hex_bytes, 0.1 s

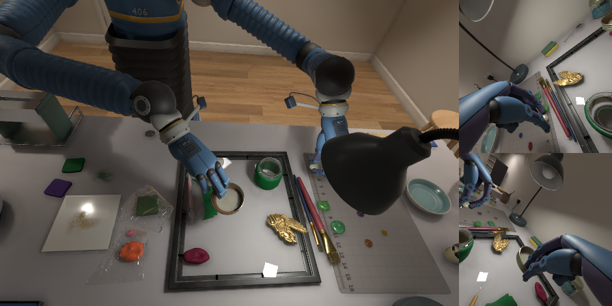R 3 477 283, 31 94 -13, 57 -29 -77, 0, tips 14 33 144, 25 47 142, 7 49 142, -10 36 58. L 273 493 374, -1 100 2, -32 -2 95, 17, tips 14 -25 144, 24 -53 142, 6 -62 142, -9 -36 58. Camera 1358, 6 77 63, 100 -7 0

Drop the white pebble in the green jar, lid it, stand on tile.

8357596E57518EE7F5FFF8008008008008008008008008008008008008A78607CD80D81F775F9A800800800800800800800800800800800800
